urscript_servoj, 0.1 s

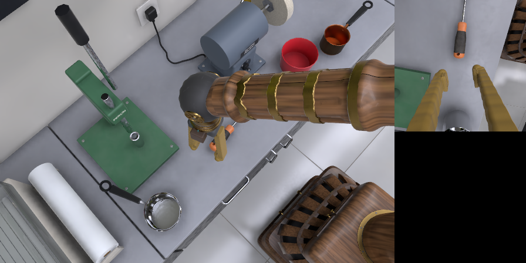R joints -22 11 116 1 52 92, 620 246 114, -1 1 -100, -94 -33 0, 56. Camera 425 416 968, 28 -20 -94, -70 -71 -5
servoj([-0.3847, 0.1992, 2.0319, 0.0129, 0.9140, 1.6138])
rq_move(153)

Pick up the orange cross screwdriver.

servoj([-0.3322, 0.1998, 2.0568, 0.0031, 0.8845, 1.7118])
